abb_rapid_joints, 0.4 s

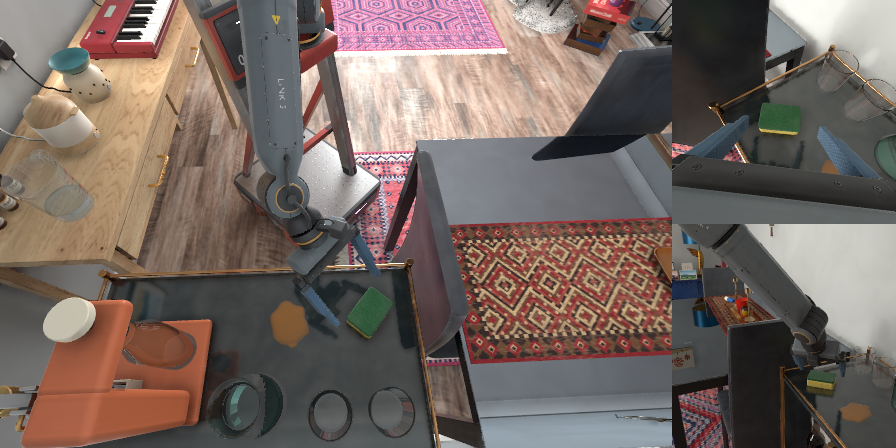R joints 46 42 95 -114 -30 -103, 667 -458 82, 63 2 -78, 4 -100 0, 128. Torso joints 578. Camera 762 -625 726, -32 36 -88, 74 68 1
MoveAbsJ [45.7,42.3,95.3,-114.4,-30.1,-103.3], vmax, fine, tool0;
g_MoveTo 128.0;
Set_torso [578.3];

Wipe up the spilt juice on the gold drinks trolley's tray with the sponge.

MoveAbsJ [45.9,44.2,93.5,-113.7,-32.1,-106.3], vmax, fine, tool0;
